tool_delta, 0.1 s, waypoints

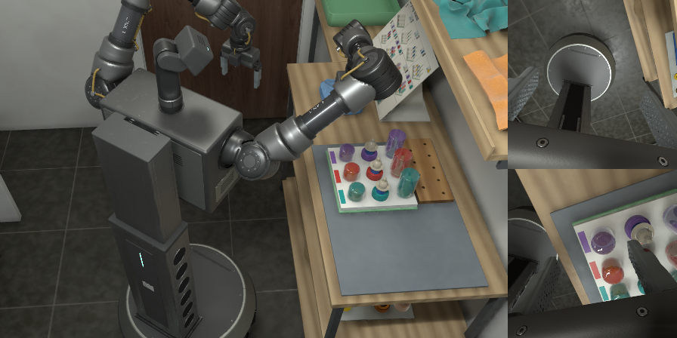R 337 1226 1316, 0 100 1, 100 0 -1, 74. L -16 1172 1376, 0 100 0, 85 0 -52, 110. Base. Camera 1458, 2 76 64, 100 -2 0

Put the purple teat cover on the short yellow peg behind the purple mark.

done
